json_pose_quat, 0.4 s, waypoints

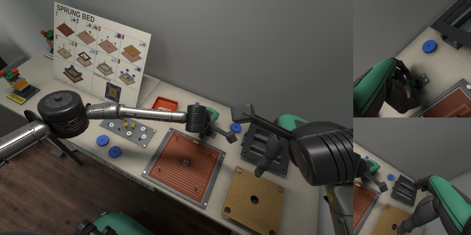R 494 -245 240, 0 0 -100, 100 0 0, 96, tips 15 -12 123, 21 106 124, 4 106 125, -13 107 122, -28 104 102. L 608 -87 7, 0 0 -100, -100 3 0, 13, tips 17 -27 106, 17 -67 107, 6 -43 74, -10 -40 66, -22 -39 60. Base. Camera 240 -152 603, 49 26 -83, 52 -85 4
{"right": {"position": [0.494, -0.245, 0.240], "rotation": [0.000, -0.707, -0.707, 0.000], "gripper": 0.096, "thumb": [0.015, -0.012, 0.123], "index": [0.021, 0.106, 0.124], "middle": [0.004, 0.106, 0.125], "ring": [-0.013, 0.107, 0.122], "little": [-0.028, 0.104, 0.102]}, "left": {"position": [0.608, -0.087, 0.007], "rotation": [0.001, -0.698, 0.716, -0.001], "gripper": 0.013, "thumb": [0.017, -0.027, 0.106], "index": [0.017, -0.067, 0.107], "middle": [0.006, -0.043, 0.074], "ring": [-0.010, -0.040, 0.066], "little": [-0.022, -0.039, 0.060]}, "base": [0.000, 0.000, 0.000]}

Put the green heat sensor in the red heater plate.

{"left": {"gripper": 0.006, "thumb": [0.017, -0.032, 0.106], "index": [0.017, -0.061, 0.108], "middle": [0.006, -0.044, 0.074], "ring": [-0.010, -0.041, 0.066], "little": [-0.021, -0.039, 0.060]}}
